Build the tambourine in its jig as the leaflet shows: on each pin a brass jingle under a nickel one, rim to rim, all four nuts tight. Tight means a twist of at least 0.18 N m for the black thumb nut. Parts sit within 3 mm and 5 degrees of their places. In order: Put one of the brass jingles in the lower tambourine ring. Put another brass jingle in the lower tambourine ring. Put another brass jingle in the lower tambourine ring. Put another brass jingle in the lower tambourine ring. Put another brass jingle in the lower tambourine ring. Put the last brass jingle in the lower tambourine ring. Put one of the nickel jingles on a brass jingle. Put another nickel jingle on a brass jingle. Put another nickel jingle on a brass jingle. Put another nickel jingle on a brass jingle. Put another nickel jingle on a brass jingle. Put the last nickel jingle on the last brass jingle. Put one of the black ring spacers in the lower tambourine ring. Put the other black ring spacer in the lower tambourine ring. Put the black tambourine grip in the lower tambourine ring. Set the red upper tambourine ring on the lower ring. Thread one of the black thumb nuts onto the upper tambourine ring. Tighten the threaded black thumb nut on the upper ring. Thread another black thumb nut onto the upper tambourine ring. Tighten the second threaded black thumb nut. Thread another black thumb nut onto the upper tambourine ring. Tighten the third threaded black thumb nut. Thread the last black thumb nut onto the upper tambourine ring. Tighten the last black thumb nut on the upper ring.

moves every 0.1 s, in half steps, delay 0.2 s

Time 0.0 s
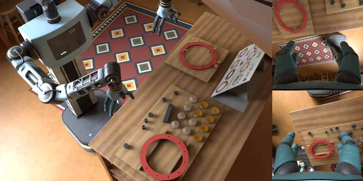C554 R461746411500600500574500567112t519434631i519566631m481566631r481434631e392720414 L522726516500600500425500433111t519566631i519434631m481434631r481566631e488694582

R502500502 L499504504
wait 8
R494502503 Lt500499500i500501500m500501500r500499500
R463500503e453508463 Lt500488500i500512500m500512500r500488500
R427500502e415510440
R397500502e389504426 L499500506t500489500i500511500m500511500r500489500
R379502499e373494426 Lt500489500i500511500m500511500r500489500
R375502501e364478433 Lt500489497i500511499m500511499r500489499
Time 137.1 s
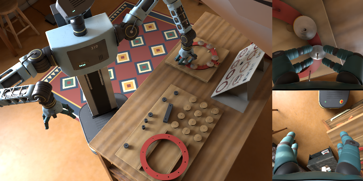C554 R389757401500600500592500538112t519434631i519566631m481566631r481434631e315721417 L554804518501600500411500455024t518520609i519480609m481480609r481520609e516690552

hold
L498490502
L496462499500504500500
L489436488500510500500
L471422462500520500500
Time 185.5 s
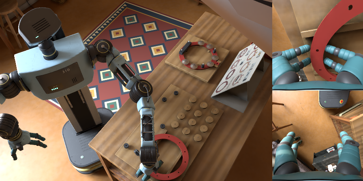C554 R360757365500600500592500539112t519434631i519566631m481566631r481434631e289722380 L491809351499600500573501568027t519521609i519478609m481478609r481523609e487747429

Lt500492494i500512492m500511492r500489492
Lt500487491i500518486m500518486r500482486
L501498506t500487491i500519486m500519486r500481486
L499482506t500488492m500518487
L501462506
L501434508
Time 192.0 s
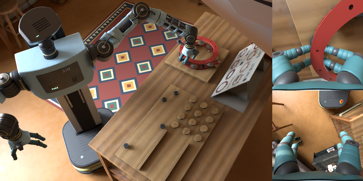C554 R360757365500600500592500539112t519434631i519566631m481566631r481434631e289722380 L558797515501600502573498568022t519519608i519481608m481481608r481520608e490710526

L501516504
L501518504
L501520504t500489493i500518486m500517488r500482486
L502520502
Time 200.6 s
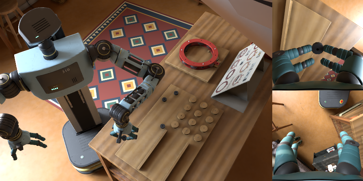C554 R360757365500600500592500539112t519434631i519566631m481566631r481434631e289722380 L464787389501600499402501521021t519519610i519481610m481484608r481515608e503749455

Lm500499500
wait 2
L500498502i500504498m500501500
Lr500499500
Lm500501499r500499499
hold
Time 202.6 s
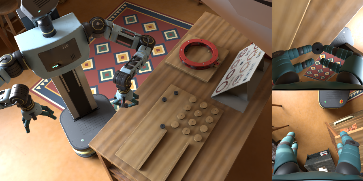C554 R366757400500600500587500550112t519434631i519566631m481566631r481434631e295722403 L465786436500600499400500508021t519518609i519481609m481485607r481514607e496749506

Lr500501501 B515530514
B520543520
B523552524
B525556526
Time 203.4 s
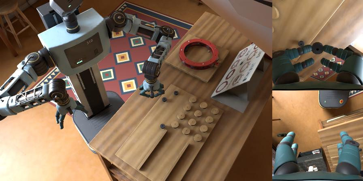C554 R408757403499600500581501558112t519434631i519566631m481566631r481434631e335722401 L503787450500600500400500498021t519518609i519481609m481484608r481515608e526749523

B504510505
hold
hold
hold
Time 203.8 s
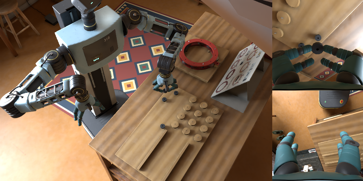C554 R424757407499600500579501561112t519434631i519566631m481566631r481434631e347722403 L517787456500600499400500495021t519518609i519481610m481484608r481515608e537749529

hold
hold
hold
hold
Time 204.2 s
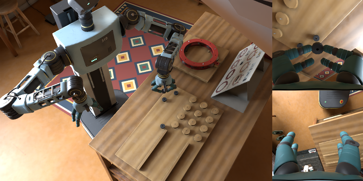C554 R422757405500600500579500561112t519434631i519566631m481566631r481434631e347722403 L516787455501600500400501495021t519518609i519481610m481484608r481515608e537749529

hold
hold
hold
hold
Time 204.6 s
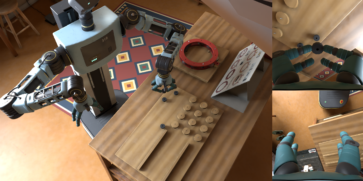C554 R422757406500600500579500561112t519434631i519566631m481566631r481434631e347722403 L516786456501600500400501495021t519518609i519481610m481484608r481515608e537749529

R497502504 L501500506500498500500
L515502520500488500500
L535502537500474500500
L562504561500454500500
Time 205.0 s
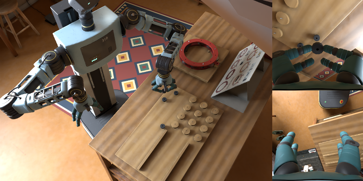C554 R422757406500600500579500561112t519434631i519566631m481566631r481434631e347722403 L516786456501600500400501494021t519518609i519481610m481484608r481515608e537749529

L582504580500440500500
L596504594500430500500
L601504601500426500500
L603504603500424498500
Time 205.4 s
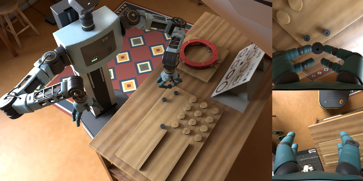C554 R422757406500600500579500561112t519434631i519566631m481566631r481434631e347722403 L525787464500600500404500471021t519518609i519481610m481484608r481515608e538747538

L603504603500424498500
L605502603502422498500
L605502603502422498500
L605502603500422498500
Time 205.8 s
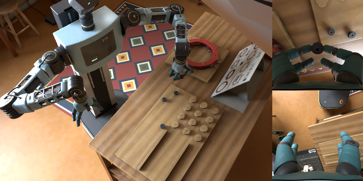C554 R422757406500600500579500561112t519434631i519566631m481566631r481434631e347722403 L541788480500600500424500435021t519518609i519481610m481484608r481515608e537738557

L605504603500424498500
L605504603500424498500
L605504603500424498500
L603502603500424498500
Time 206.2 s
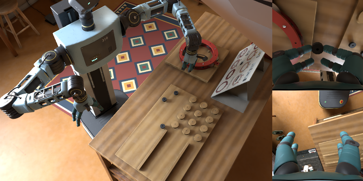C554 R422757406500600500579500561112t519434631i519566631m481566631r481434631e347722403 L558788495500600500457500410021t519518609i519481610m481484608r481515608e533727569

L603502603500424498500
L603504603500424498500
L601506603502424498500
L601508603502424498500
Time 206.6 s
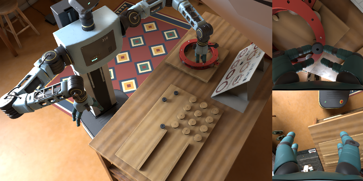C554 R422757406500600500579500561112t519434631i519566631m481566631r481434631e347722403 L575788511500600500497500400021t519518609i519481610m481484608r481515608e529720574

L597514600502426498500
L583522588500432498500
L565530570500442498500
L538528546500462498500
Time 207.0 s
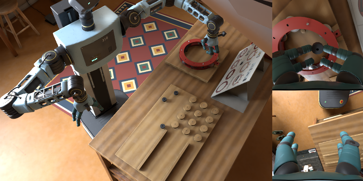C554 R422757406500600500579500561112t519434631i519566631m481566631r481434631e347722403 L591789527499600501538501407021t519518609i519481610m481484608r481515608e529720574

hold
hold
hold
hold
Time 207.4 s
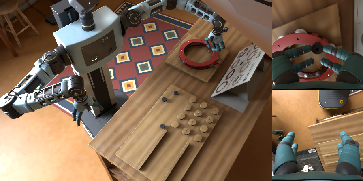C554 R422757406500600500579500561112t519434631i519566631m481566631r481434631e347722403 L599793534499600500556501417021t519518609i519481610m481484608r481515608e531723572

hold
L496506501
L496510501
L496518501
L494520501
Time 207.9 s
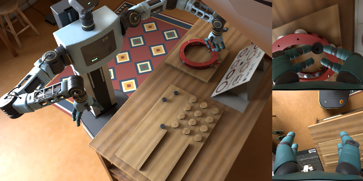C554 R422757406500600500579500561112t519434631i519566631m481566631r481434631e347722403 L599793534500600501556501417021t519518609i519481610m481484608r481515608e531723572

L494520503
L494516503
L494512503
hold
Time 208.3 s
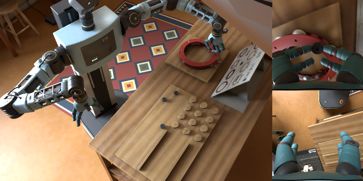C554 R422757406500600500579500561112t519434631i519566631m481566631r481434631e347722403 L599796533500600501556501417021t519518609i519481610m481484608r481515608e531725572

hold
hold
L493502509500548500500t500499499i500502499
L492502517500596500500i500501500
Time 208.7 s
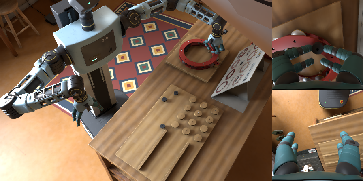C554 R422757406500600500579500561112t519434631i519566631m481566631r481434631e347722403 L599797534500600501556501417021t519518609i519481609m481484608r481515608e531725572

L493500523500638500500t500500501i500501500
L494500527500654500500t500500501i500501500
L498500526500660500500i500501500
L502502527500662500500
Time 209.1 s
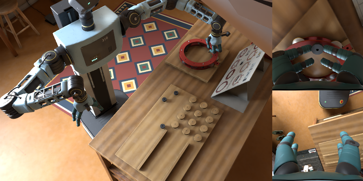C554 R422757406500600500579500561112t519434631i519566631m481566631r481434631e347722403 L598797536500600501512501401022t519519610i519480610m481484608r481515608e531724572

L509502523500662500500t500499499
L511500522500664500500
L514500516500664500500i500501499
L516500514500664500500
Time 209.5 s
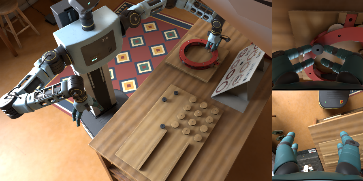C554 R422757406500600500579500561112t519434631i519566631m481566631r481434631e347722403 L600797539501600500432501427022t519519610i519480610m481484608r481515608e530722573

L517500508500662500500i500502499
L518500502500662500500t500498499
L516500498500662500500
L515500494498662500500e520542458
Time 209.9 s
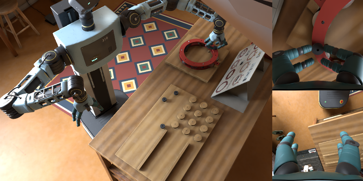C554 R422757406500600500579500561112t519434631i519566631m481566631r481434631e347722403 L603797540500600500400500506022t519519610i519481610m481484608r481515608e531725572

L510500489498662500500i500502499
L508500485498664500500t500498499
L503500480500664500500
L497500477500664498500i500503498
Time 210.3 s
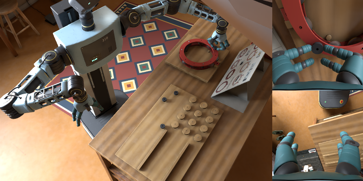C554 R422757406500600500579500561112t519434631i519566631m481566631r481434631e347722403 L606797539500600499440501580022t519518609i519480610m481484608r481515608e533729568

L491500477500662498500
L487500478498662498500
L482500481498662500500
L478500483500662500500i500503498
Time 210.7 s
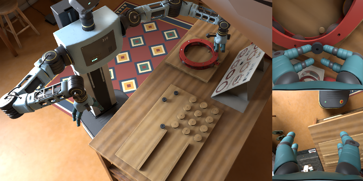C554 R422757406500600500579500561112t519434631i519566631m481566631r481434631e347722403 L607797535499600500524501597022t519518609i519480610m481484608r481515608e534732565

L473498488500662500500
L471498492500662500500i500504498
L470498498498662500500t500498500
L471498502498654500500
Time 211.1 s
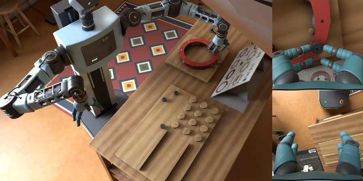C554 R422757406500600500579500561112t519434631i519566631m481566631r481434631e347722403 L605797532499600500590501544022t519518609i519480610m481484608r481515608e534732566

L477498505498614500500
L485500504500568500500
hold
L494500503
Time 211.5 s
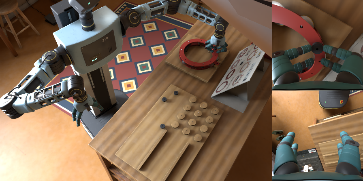C554 R422757406500600500579500561112t519434631i519566631m481566631r481434631e347722403 L601797532499600501595501470021t519518610i519480610m481484608r481515608e533729569

Lt500499499i500505497
hold
Lt500505498i500499497m500495500r500505500
Lt500507499i500497498m500492501r500509501
Lt500507499i500496498m500492501
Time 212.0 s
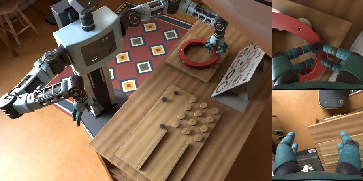C554 R422757406500600500579500561112t519434631i519566631m481566631r481434631e347722403 L601797532499600501593501463021t519518610i519481610m481484608r481515608e533729569

Lt500503501i500496500m500495501r500506501
Li500497501
hold
L494500503500492498500i500499501
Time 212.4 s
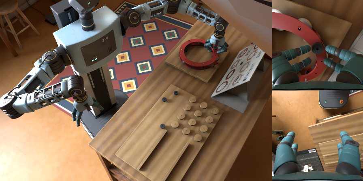C554 R422757406500600500579500561112t519434631i519566631m481566631r481434631e347722403 L601797532499600501593501463031t519524609i519477608m481476609r481523609e533729569

L500498500500450498500
L508496501500402498500
L516496502498362500500e518530460
L517498506500344500500
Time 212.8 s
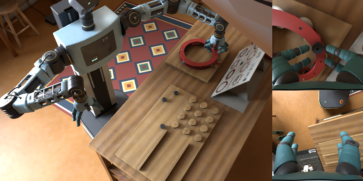C554 R422757406500600500579500561112t519434631i519566631m481566631r481434631e347722403 L602797532499600501597501474033t519525609i519475609m481476609r481525609e533729569

L517498510500338500500
L514500516500336498500
L511500520500334498500
L507500525500334498500
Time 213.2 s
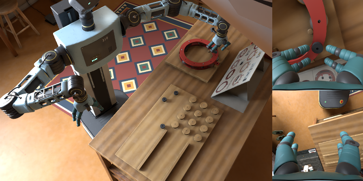C554 R422757406500600500579500561112t519434631i519566631m481566631r481434631e347722403 L605796532498600500585501553034t519525609i519475609m481476609r481525609e534731566

L500500528500334500500
L496500530500334500500
L490500529500334500500
L486500528500334500500
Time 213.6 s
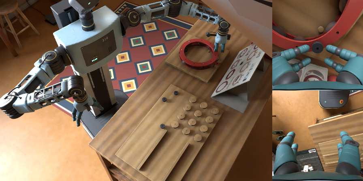C554 R422757406500600500579500561112t519434631i519566631m481566631r481434631e347722403 L607796536499600499512501599034t519525609i519475609m481476609r481525609e535732565

L479500523500334500500
L475500521500334500500
L472500516500334498500
L470500512500334500500
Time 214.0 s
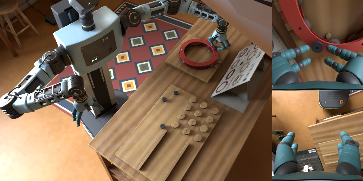C554 R422757406500600500579500561112t519434631i519566631m481566631r481434631e347722403 L606796539500600499430500571034t519525609i519475609m481476609r481525609e533729568

L469500506500334500500
L468500500500334500500
L469500494500334500500
L471500488500334500500
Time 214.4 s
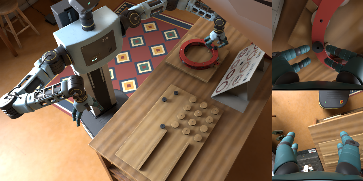C554 R422757406500600500579500561112t519434631i519566631m481566631r481434631e347722403 L602796541501600500401501490034t519525609i519475609m481476609r481525609e531725572

L476500485500334500500
L480500481500336500500
L485500478500336498500
L491500477500334498500
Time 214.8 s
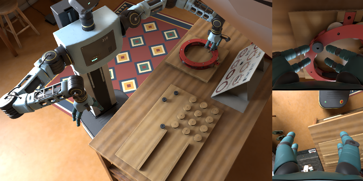C554 R422757406500600500579500561112t519434631i519566631m481566631r481434631e347722403 L599796539500600501446501416034t519525609i519475609m481476609r481525609e530722573

L497504477500334498500
L501506478500342500500
L500506486500384500500
L499504494500432500500
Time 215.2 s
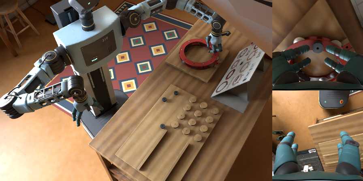C554 R422757406500600500579500561112t519434631i519566631m481566631r481434631e347722403 L599796535500600501531501405034t519525609i519475609m481476609r481525609e531723573

hold
hold
L494500503
hold
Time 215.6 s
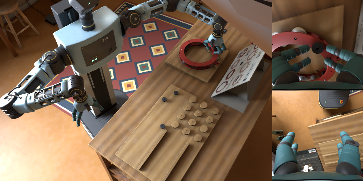C554 R422757406500600500579500561112t519434631i519566631m481566631r481434631e347722403 L599797533499600501566501425034t519525609i519475609m481476609r481525609e532726571

hold
hold
hold
L492500503
L490500503
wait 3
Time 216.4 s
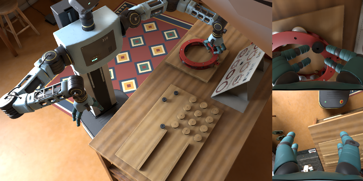C554 R422757406500600500579500561112t519434631i519566631m481566631r481434631e347722403 L599797533499600501566501425034t519525609i519475609m481476609r481525609e532726571

Lt500497500i500504500m500504500r500497500
Lt500495500i500505500m500505500r500495500
Li500505500m500505500
Lt500497500i500502500m500502500
Lt500498499i500503499m500503499r500497499
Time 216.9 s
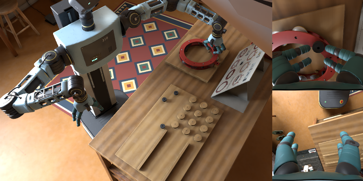C554 R422757406500600500579500561112t519434631i519566631m481566631r481434631e347722403 L599797533499600501566501425028t519523609i519478609m481478609r481523609e532726571

Lt500497497i500505497m500505497r500495497
Lt500496497i500506496m500506496r500494496
Li500505497
L494498503500504498500t500495498i500506497m500504498r500496498
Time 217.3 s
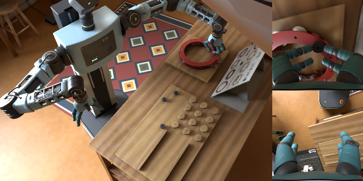C554 R422757406500600500579500561112t519434631i519566631m481566631r481434631e347722403 L599797533499600501566501425022t519520608i519482608m481483607r481517608e532726571

L491498509500540498500m500502500r500498500
L486498516500588498500i500506498m500502500
L487498522498630500500
L488498527498652500500i500505498m500500501
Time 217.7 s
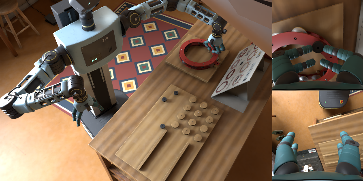C554 R422757406500600500579500561112t519434631i519566631m481566631r481434631e347722403 L599797533499600501559501419020t519519608i519482608m481487605r481513606e532725571

L494500527498662500500t500497499i500504498m500498501r500501501
L498500528500664500500r500502501
L504500527500666500500t500498499i500503498m500497501
L509500523500666500500r500502501
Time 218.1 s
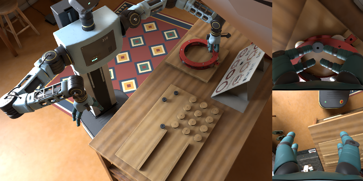C554 R422757406500600500579500561112t519434631i519566631m481566631r481434631e347722403 L598797537500600501484501401020t519519609i519482609m481487606r481513606e530722573

L513500520500666500500m500498501
L514500514500666500500i500504498m500500501
L517500508500666500500i500505498m500501500r500499500
L516500502500666500500i500505497
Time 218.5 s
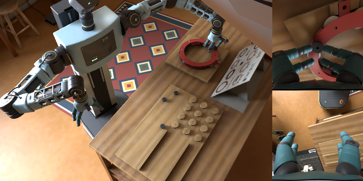C554 R422757406500600500579500561112t519434631i519566631m481566631r481434631e347722403 L600797540500600500413500450021t519519609i519481609m481485607r481515607e530722573

L515500496500666500500t500497499e519544466
L513500492498666500500t500498499e518546460
L512500486498668500500i500504498r500501500e518544456
L509500481500668498500m500499500e520540456
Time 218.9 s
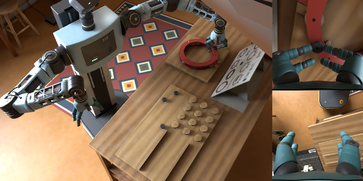C554 R422757406500600500579500561112t519434631i519566631m481566631r481434631e347722403 L604797541500600500407500536021t519518609i519481608m481486607r481514607e532726571

L505500478500666498500
L499500478500666498500
L493500475500666500500
L489500476500666500500m500501500
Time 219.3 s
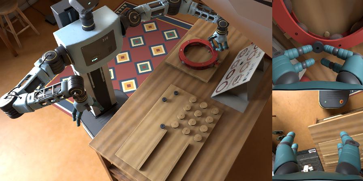C554 R422757406500600500579500561112t519434631i519566631m481566631r481434631e347722403 L607797538499600499470501595021t519519609i519481608m481485607r481515607e534730567

L483500477500666500500i500505498r500499500
L478500481498666498500
L474500486498666498500
L471500490498664500500
